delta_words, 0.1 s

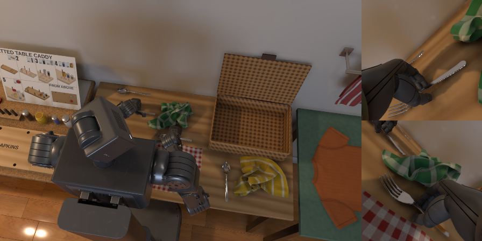R -34 1408 619, 0 100 0, 15 0 99, 16, tips 12 24 104, 17 52 105, 3 54 105, -10 51 102, -24 53 92. L -220 1407 776, 0 100 0, -15 0 -99, 15, tips 12 -22 105, 17 -49 105, 3 -52 105, -10 -52 102, -24 -54 92. Base. Camera 1420, 1 89 45, 100 -1 0

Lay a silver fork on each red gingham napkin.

R right 1 down 3 away 1 tipaway 0 close 16t500503500i500497500m500496500r500494500l501494500 L down 4 away 1 tipaway 0 close 11t500492499i500505500m500505500r500505500l500506500 B500500500
